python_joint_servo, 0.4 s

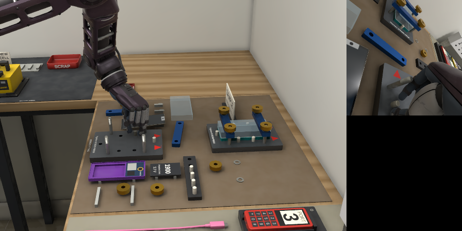R joints 111 12 -145 110 78 -73 143, 458 -143 31, -14 -12 -98, 62 -78 1, 7, tips 13 25 105, 13 53 106, 6 37 57, -8 35 51, -18 34 46. Torso joints 615. Base. Camera 190 -968 537, 36 80 -48, 91 -42 -2
arm.servo_j([1.938, 0.208, -2.526, 1.912, 1.368, -1.270, 2.498])
arm.gripper.move(0.007)
arm.move_thumb(0.013, 0.025, 0.105)
arm.move_index(0.013, 0.053, 0.106)
arm.move_middle(0.006, 0.037, 0.057)
arm.move_ring(-0.008, 0.035, 0.051)
arm.move_little(-0.018, 0.034, 0.046)
torso.move(0.615)
base.move(0.000, 0.000, 0.000)

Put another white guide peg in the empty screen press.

arm.servo_j([1.959, 0.221, -2.524, 1.923, 1.375, -1.273, 2.484])
arm.gripper.move(0.008)
arm.move_middle(0.006, 0.036, 0.060)
arm.move_ring(-0.008, 0.034, 0.055)
arm.move_little(-0.018, 0.034, 0.047)
